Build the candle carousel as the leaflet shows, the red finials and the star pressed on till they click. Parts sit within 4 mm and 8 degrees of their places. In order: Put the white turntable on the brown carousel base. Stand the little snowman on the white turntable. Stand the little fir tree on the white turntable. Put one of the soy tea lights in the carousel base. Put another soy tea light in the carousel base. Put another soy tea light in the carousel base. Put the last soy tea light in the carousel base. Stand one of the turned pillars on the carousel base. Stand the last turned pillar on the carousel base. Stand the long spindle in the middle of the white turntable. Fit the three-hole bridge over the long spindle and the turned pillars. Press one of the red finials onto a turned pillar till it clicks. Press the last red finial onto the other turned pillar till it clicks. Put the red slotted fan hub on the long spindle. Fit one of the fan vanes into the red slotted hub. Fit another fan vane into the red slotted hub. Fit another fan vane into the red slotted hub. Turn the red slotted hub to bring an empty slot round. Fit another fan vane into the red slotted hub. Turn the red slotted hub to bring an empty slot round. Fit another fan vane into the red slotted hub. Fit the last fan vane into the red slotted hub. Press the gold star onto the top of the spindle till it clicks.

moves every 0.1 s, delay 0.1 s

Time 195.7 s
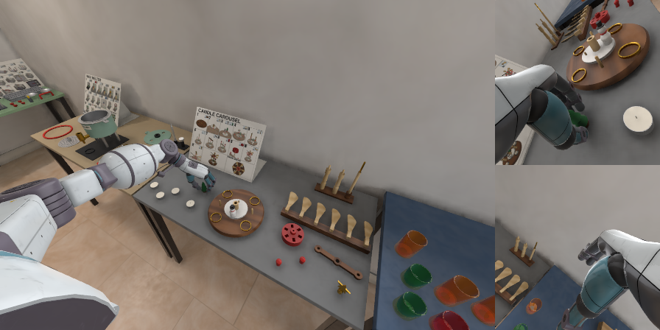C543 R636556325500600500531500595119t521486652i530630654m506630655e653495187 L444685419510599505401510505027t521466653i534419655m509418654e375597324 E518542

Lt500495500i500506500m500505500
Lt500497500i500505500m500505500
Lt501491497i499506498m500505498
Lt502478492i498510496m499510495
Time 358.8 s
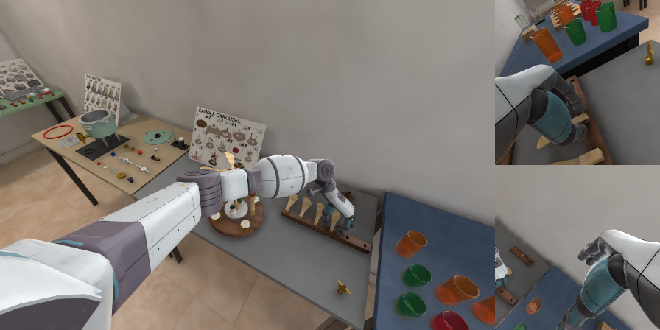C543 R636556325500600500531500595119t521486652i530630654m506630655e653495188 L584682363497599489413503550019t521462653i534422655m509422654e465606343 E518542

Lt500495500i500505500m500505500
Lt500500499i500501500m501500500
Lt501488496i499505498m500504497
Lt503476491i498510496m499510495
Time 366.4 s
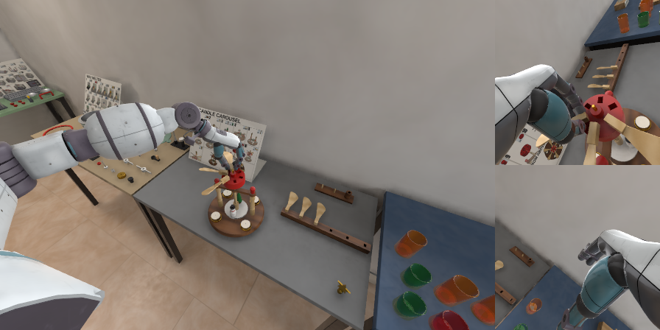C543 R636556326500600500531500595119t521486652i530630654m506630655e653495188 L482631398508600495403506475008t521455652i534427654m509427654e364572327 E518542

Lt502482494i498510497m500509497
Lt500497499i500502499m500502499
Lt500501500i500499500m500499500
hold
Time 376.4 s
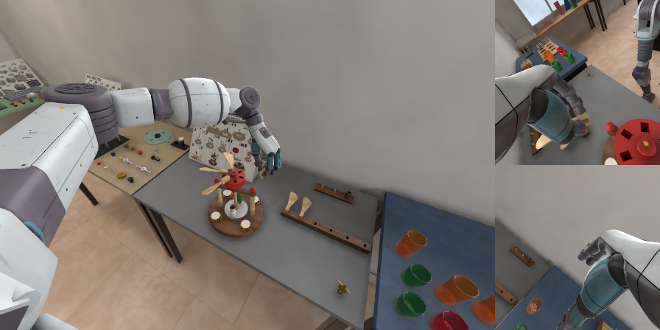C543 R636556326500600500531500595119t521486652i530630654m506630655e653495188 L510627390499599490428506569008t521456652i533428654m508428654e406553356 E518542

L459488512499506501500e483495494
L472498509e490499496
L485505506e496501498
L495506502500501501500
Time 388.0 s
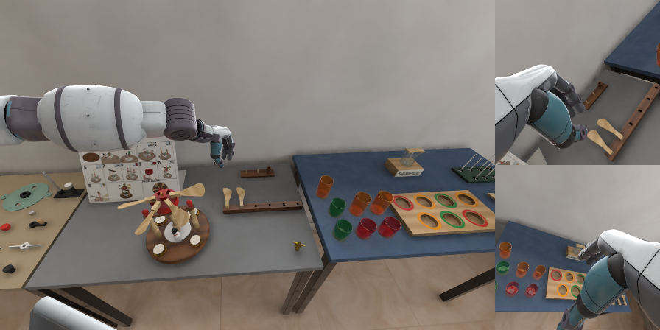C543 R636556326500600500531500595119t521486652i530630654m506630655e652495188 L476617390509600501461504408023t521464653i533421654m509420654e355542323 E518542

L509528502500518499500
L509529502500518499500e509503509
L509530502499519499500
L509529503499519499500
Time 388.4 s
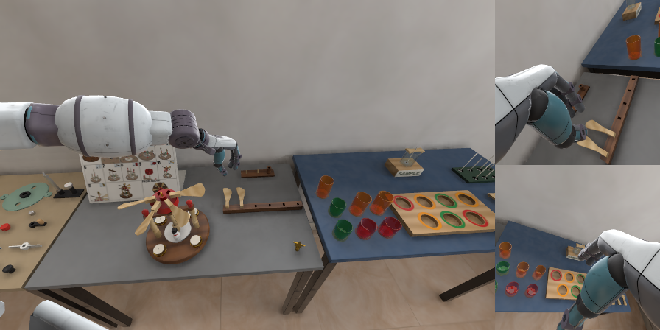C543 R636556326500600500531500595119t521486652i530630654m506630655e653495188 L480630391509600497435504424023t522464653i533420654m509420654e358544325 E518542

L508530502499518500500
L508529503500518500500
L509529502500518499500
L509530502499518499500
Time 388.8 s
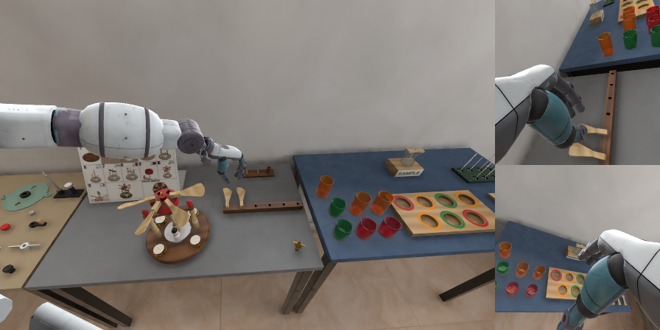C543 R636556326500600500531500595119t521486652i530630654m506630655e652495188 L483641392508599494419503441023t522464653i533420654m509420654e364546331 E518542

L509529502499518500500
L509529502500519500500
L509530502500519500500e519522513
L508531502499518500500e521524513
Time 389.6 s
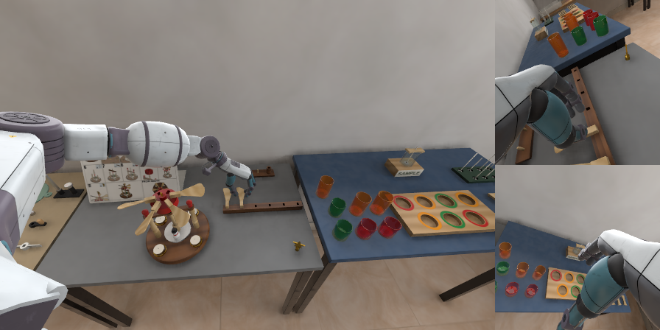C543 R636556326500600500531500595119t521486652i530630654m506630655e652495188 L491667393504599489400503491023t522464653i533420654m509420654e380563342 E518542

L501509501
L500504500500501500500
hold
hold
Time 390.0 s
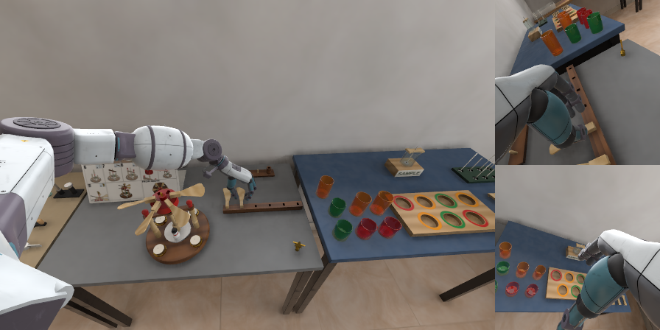C543 R636556325500600500531500595119t521486652i530630654m506630655e653495188 L491671393503599489400503494023t522464653i533420654m509420654e383567343 E518542

hold
hold
L500501500
hold
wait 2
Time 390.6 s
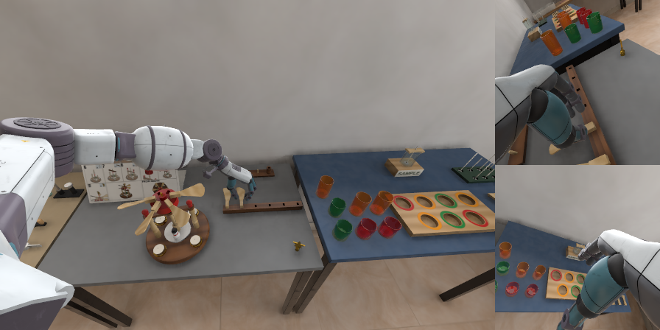C543 R636556325500600500531500595119t521486652i530630654m506630655e653495188 L491672393503599489400503494023t522464653i533420654m509420654e383567343 E518542

L499505500500499501500
L499511499
L499518499
L500521500
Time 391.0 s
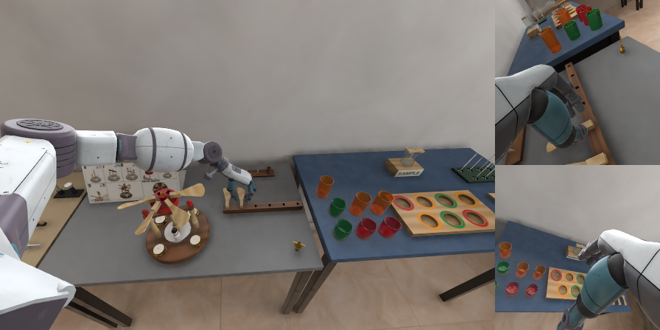C543 R636556326500600500531500595119t521486652i530630654m506630655e653495188 L491674393503599489400502493023t522464653i533420654m509420654e383568343 E518542

L500519500
L500514500
L499507500
hold
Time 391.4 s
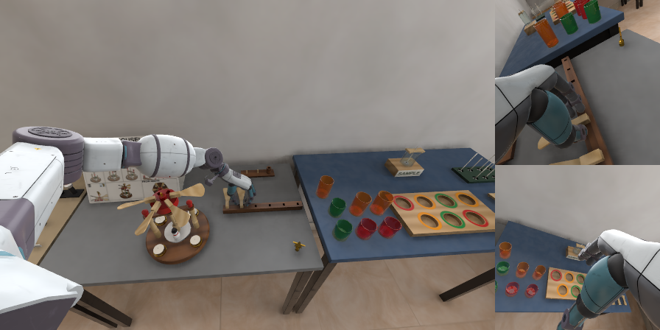C543 R636556325500600500531500595119t521486652i530630654m506630655e652495187 L491681393503599489400502493023t522464653i533420654m509420654e385573343 E518542

hold
Lm500501500
Lt500496500i500504500m500505500
hold
Li500504500m500505500
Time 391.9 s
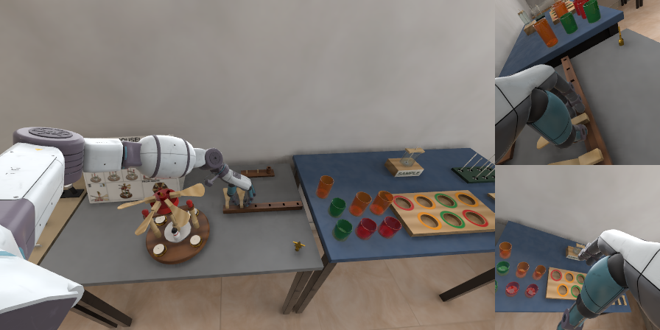C543 R636556326500600500531500595119t521486652i530630654m506630655e653495188 L491682393503599489400502493022t522463653i533421654m509421654e385573343 E518542

Lt500498500i500504500m500505500
Lt500498500i500504500m500505500
Lt500497500i500504500
Lt500497499i500501499m500502499
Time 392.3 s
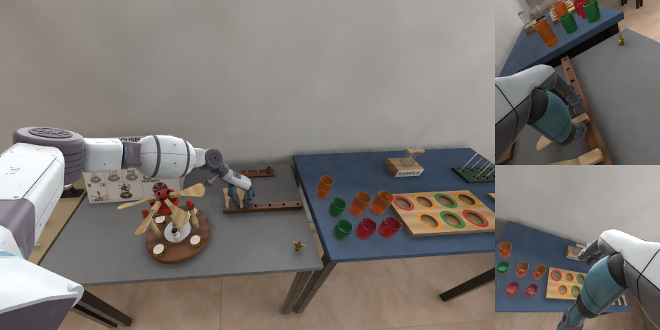C543 R636556326500600500531500595119t521486652i530630654m506630655e653495188 L491682393503599489400502493013t522460653i533426654m509428655e385573343 E518542

Lt501484495i499507497m500507496
Lt503473489i498512495m499513493
L500499500t503470488i498514495m499514493
L500492500i497515495m498515493
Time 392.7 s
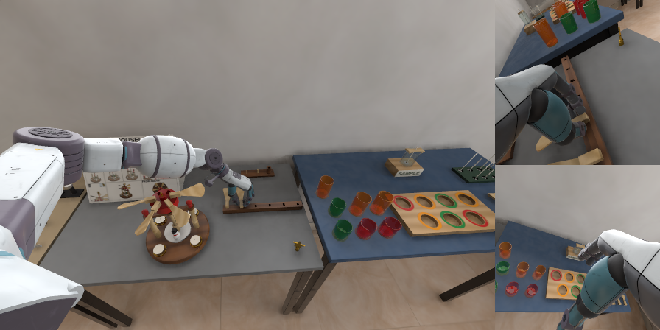C543 R636556325500600500531500595119t521486652i530630654m506630655e652495188 L491682393503599489400502493009t522457652i533428654m509429654e385573343 E518542

L500485500e496488501
L500481500
L500482500
L501489500500500500500
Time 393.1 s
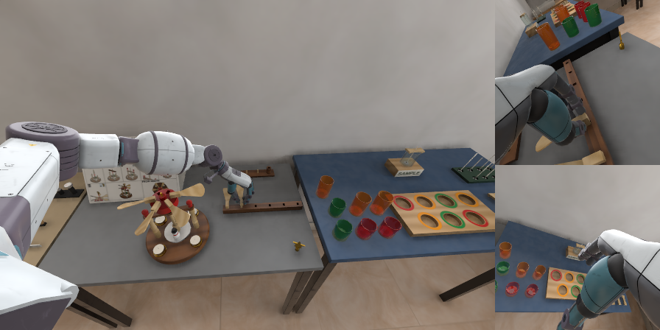C543 R636556325500600500531500595119t521486652i530630654m506630655e652495188 L491677393503599489400502493008t522457652i533428654m508430654e384569343 E518542

L500497500
hold
hold
L497492499500499500500
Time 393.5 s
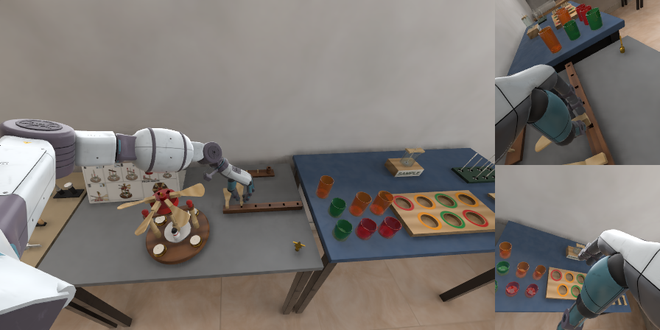C543 R636556325500600500531500595119t521486652i530630654m506630655e653495188 L491674393503599489400502493008t522457652i532428654m508430654e383568342 E518542

L493483498500498500500
L486470496500496500500
L480461492500495500500e473474485
L475455491500494500500e468470481
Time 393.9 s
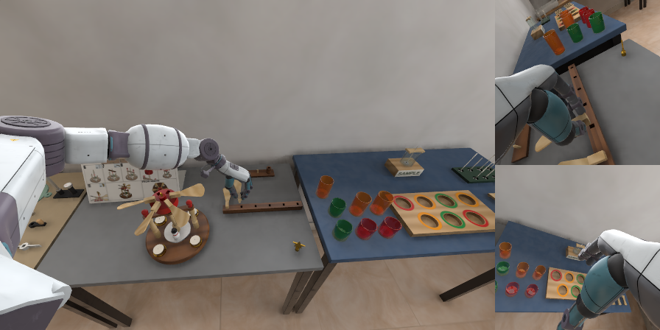C543 R636556325500600500531500595119t521486652i530630654m506630655e652495187 L488667392503599489401502490008t522457652i532428654m508430654e378564340 E518542

L474453491500493499500e467473477
L473455490499493500500e467477475
L473452491499493500500e468478473
L473453491499493500500e470481471
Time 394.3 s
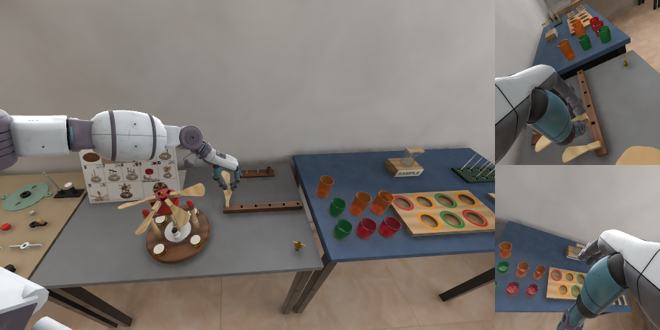C543 R636556326500600500531500595119t521486652i530630654m506630655e653495188 L477648389505599491402503480008t522457652i532428654m508430654e364552331 E518542

L473453491500493500500e471484469
L472453490500493500500e472486467
L468458488499492500500
L462464488499490499500
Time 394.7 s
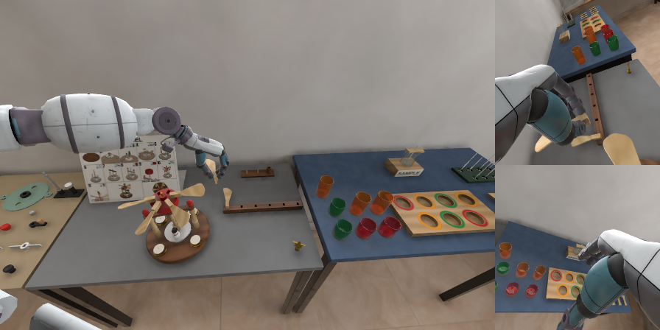C543 R636556326500600500531500595119t521486652i530630654m506630655e653495188 L467630385506599491404503471008t522457652i532428654m508430654e351545318 E518542

L457474486500489500500
L452485483500488500500
L449493482500487500500
L448500482500486499500
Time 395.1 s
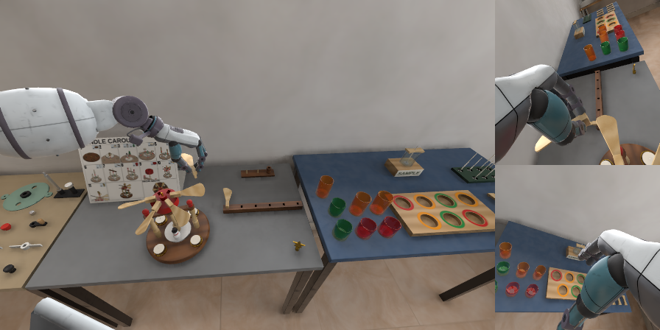C543 R636556326500600500531500595119t521486652i530630654m506630655e653495188 L448616379508599493411504455008t522457652i532428654m508430654e338544298 E518542

L449505482500486499500
L453510483500488500500t502471489i498515494m500514493e484506449
L459512485500489500500e489507456
L473513491500493500500
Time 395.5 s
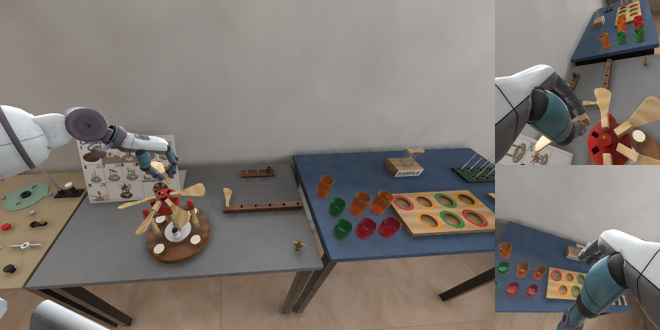C543 R636556326500600500531500595119t521486652i530630654m506630655e653495188 L427618371510599495421505439008t522457652i532428654m508430654e329546275 E518542

L486511496500496500500
L496509499
hold
hold
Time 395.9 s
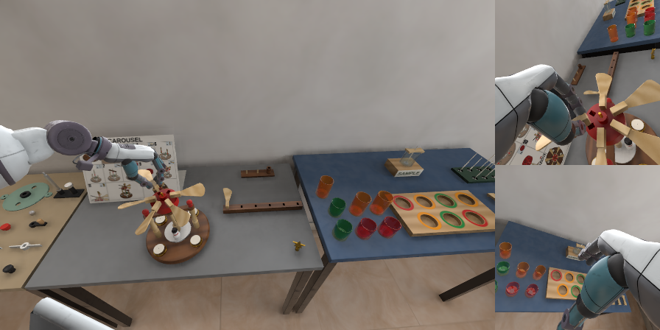C543 R636556326500600500531500595119t521486652i530630654m506630655e653495188 L419623369511599496426505433008t522457652i533428654m509429654e327547266 E518542

L500499500
hold
hold
L500504499
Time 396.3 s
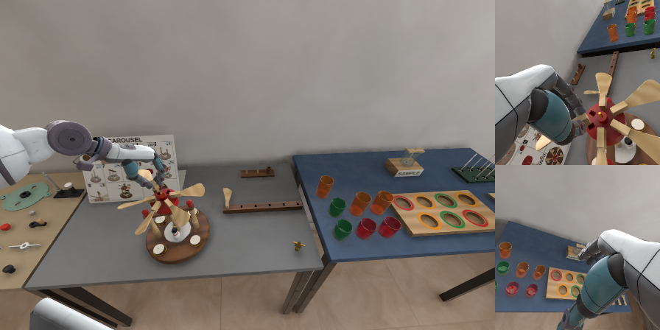C543 R636556326500600500531500595119t521486652i530630654m506630655e652495188 L419623369511599496426505433008t522457652i533428654m509429654e327547266 E518542

L501508499499499501500
L501510499
L501509500
L500509500
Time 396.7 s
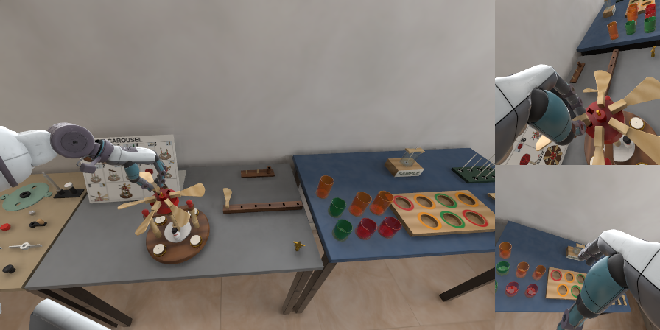C543 R636556326500600500531500595119t521486652i530630654m506630655e652495188 L419625368510599495427504432008t522457652i533428654m509429654e327547267 E518542

L500509500
L500509500
L500507500
L500504500
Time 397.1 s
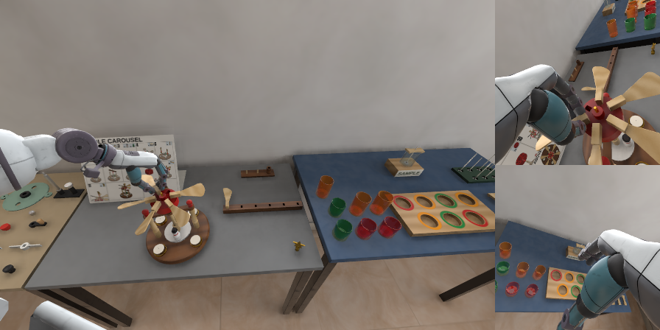C543 R636556326500600500531500595119t521486652i530630654m506630655e653495188 L419628368510599495427504432008t522457652i533428654m509429654e328546268 E518542

hold
hold
Lt502472489i498514494
Lt501479492i499511496m499510495
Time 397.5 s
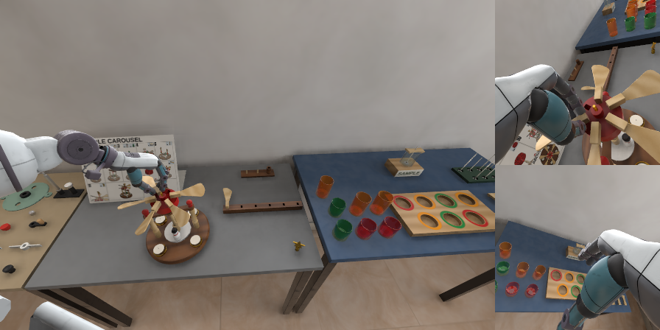C543 R636556326500600500531500595119t521486652i530630654m506630655e652495188 L420630368510599495427504432008t522457652i533428654m509429654e328546269 E518542

Lt500493498i500504499m500504499
Lt500501500i500499500m500499500
hold
Li499499500
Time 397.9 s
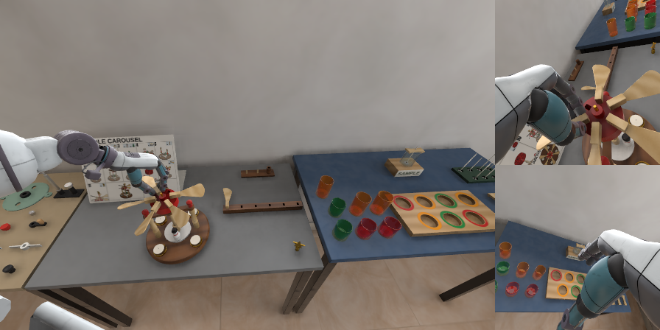C543 R636556326500600500531500595119t521486652i530630654m506630655e653495188 L419630368510599495427504432011t522459653i533427654m509428655e328546269 E518542

Lt500500499i499499500m500499500
Lt500502500i500497500m500497500
Lt500502500i500497500
Lt500502500
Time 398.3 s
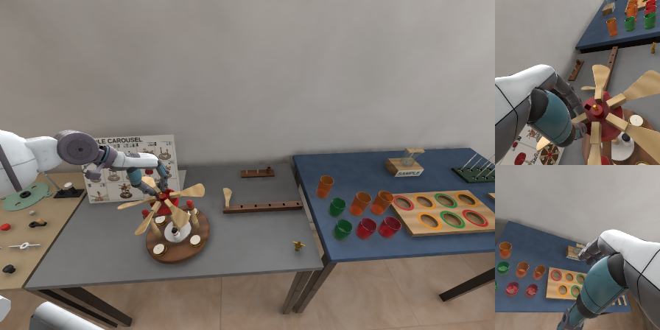C543 R636556326500600500531500595119t521486652i530630654m506630655e653495188 L419630368510599495427504432015t521460652i532425654m509426655e328546269 E518542

Lt500501500m500497500
Lt500500501i501499500
Lt500500501
hold
L500499500
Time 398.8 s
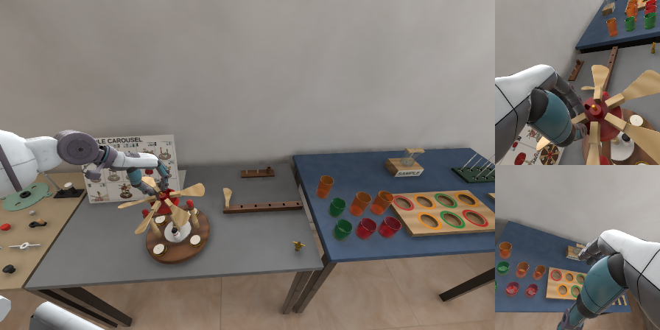C543 R636556326500600500531500595119t521486652i530630654m506630655e653495188 L419630368510599495427504432019t521462653i533423654m509422655e328546269 E518542

L500493500
L501485500t500502500i500498500m500498500
L508478503500503500500
L517475508500506500500
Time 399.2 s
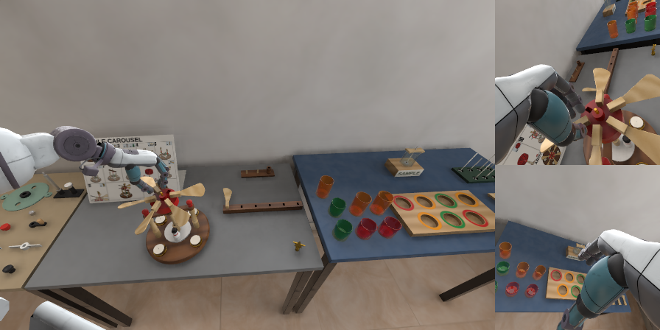C543 R636556326500600500531500595119t521486652i530630654m506630655e653495188 L420626368510599495427504432021t521462653i533422654m509421655e327546268 E518542

L530482515499511499500
L541492520498515499500
L548504523497516500500
L549513523497516500500
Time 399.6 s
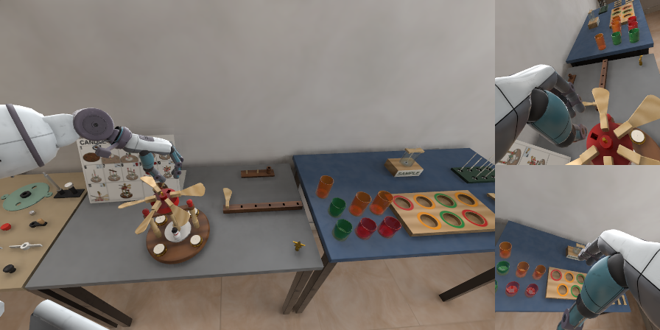C542 R636556326500600500531500595119t521486652i530630654m506630655e653495188 L434620375510599492416504446023t521464653i533421654m509420655e331546281 E518542

L546521521498516499500
L541528518499515499500e531500556
L536535515499513499500
L532540514499511500500
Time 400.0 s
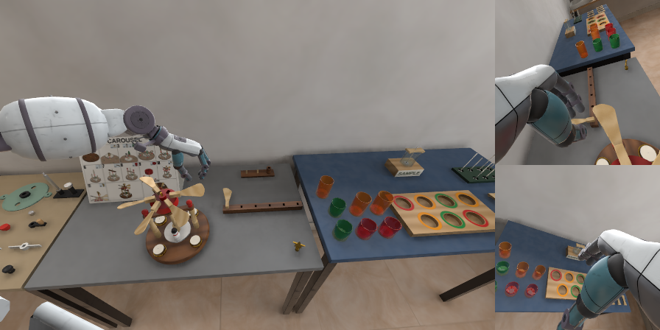C543 R636556325500600500531500595119t521486652i530630654m506630655e652494187 L450628381508599487407503464023t521464653i533421654m509420655e343545306 E518542

L529545513499510500500
L527546513499509500500
L526547512499509500500e533519533
L526546511500509500500e535520531
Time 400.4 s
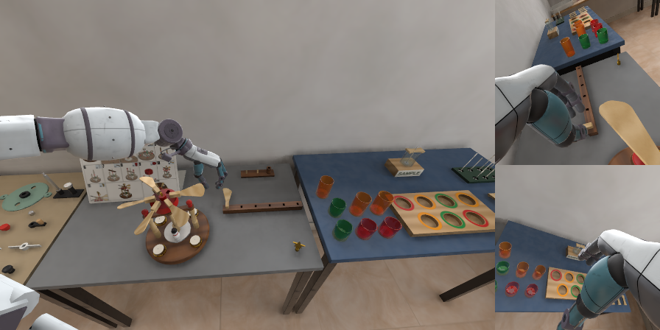C543 R636556325500600500531500595119t521486652i530630654m506630655e652495187 L463646387505598483402502479023t521464653i533421654m509420655e357551324 E518542

L524545511500508500500e534523527
L521544509500507500500e532525523
L514535506500505500500e523520515
L508522504e513512508
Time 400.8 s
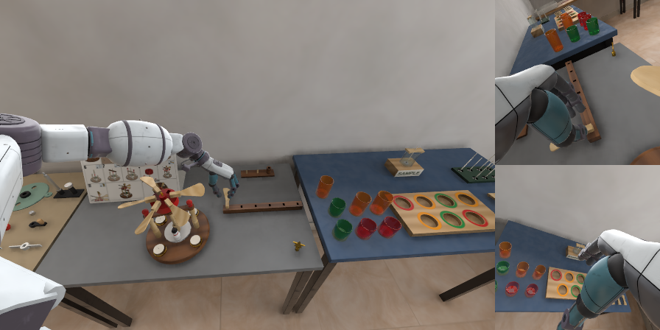C543 R636556326500600500531500595119t521486652i530630654m506630655e652494188 L474667392503598481400502492023t521464653i533421654m509420655e372561337 E518542

L502510501
hold
L499499500
L500500500
